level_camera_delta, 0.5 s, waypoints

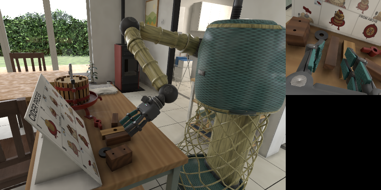R -47 374 609, -75 56 -36, -43 0 90, 51. Camera 1239, 2 35 94, 100 -4 0

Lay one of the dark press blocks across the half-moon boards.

R498508499499500500460
